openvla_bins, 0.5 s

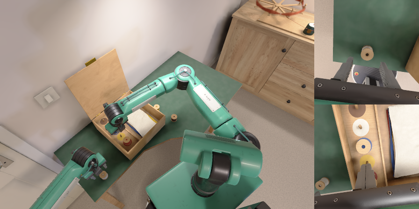R -210 139 976, -10 48 87, 66 -62 42, 0. L -289 334 896, 2 57 82, 66 -62 42, 60. Base. Camera 1019, -2 -58 -82

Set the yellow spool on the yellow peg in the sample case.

133 122 129 128 123 121 56 128 128 128 128 128 128 140 128 128 128
